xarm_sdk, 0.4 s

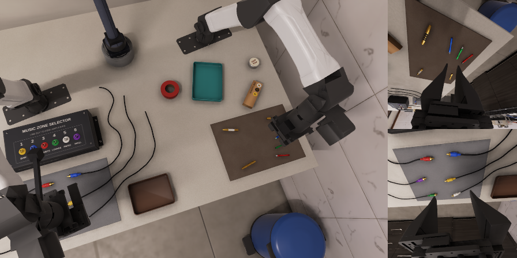R 398 -295 114, 0 -1 -100, 4 100 -1, 75. L 502 335 68, 7 -26 -96, 100 6 6, 22. Camera 559 -65 811, -24 20 -95, 46 89 7
right.set_servo_cartesian([397.8, -294.6, 113.7, -179.5, 0.2, 177.7])
right.set_gripper_position(850)
left.set_servo_cartesian([502.0, 335.3, 67.8, 176.5, 15.1, 92.8])
left.set_gripper_position(245)

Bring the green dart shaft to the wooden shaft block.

left.set_servo_cartesian([523.6, 345.3, 44.0, 175.2, 16.0, 85.6])
